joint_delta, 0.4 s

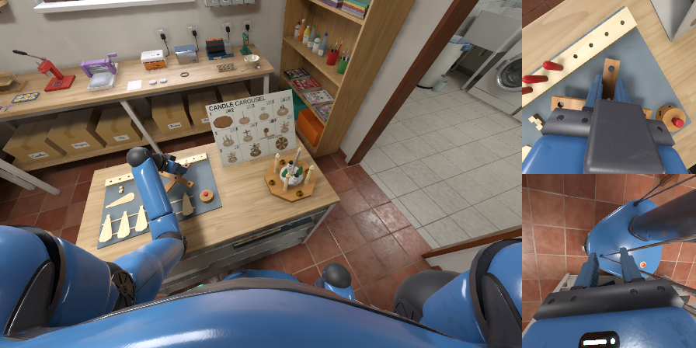R joints 1 -46 132 0 -106 -40, 83 -216 697, -34 1 -94, -58 79 22, 40. L joints 28 20 99 22 -99 -43, 583 388 846, 45 -18 -88, -38 -93 0, 25. Torso joints 582. Base. Camera 103 2 1498, 58 2 -82, 3 -100 0

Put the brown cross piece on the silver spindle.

R500500500500500500500 L393482593475466619476 B500500500
